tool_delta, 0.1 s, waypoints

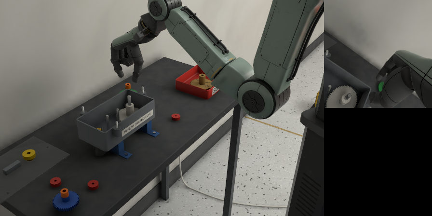R -105 562 1094, 0 100 0, -80 0 60, 20, tips 19 29 149, 20 84 150, 8 52 90, -13 48 79. Camera 1528, 0 53 85, 100 0 0

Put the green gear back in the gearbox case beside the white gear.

R464534504500500500501t500500500i500500500m500500500r500500500
